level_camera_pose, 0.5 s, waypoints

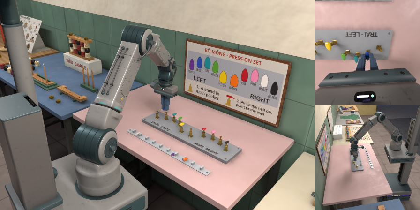R 42 672 1307, 0 100 -1, -78 0 62, 12. Base. Camera 1581, 0 45 89, 100 -1 0
R511668577500600499422500562012 B500500500

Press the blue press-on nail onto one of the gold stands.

R512672580500600500427500569000 B500500499
